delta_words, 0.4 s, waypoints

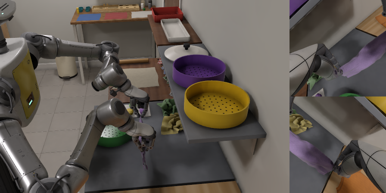R -21 750 808, 0 100 0, 99 0 17, 0, tips 17 43 133, 18 58 134, 7 48 67, -12 47 60. L -40 752 1031, 0 100 0, -100 0 0, 0, tips 17 -43 134, 18 -58 135, 7 -48 68, -11 -46 60. Base. Camera 919, -1 54 84, 100 3 0

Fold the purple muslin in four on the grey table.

R right 7 down 5 near 4 ccw 5 open 1t501511497i502489496m500500501r500500500 L left 20 down 4 near 9 ccw 2t501488495i502512495m500500500r500501501 B500500500
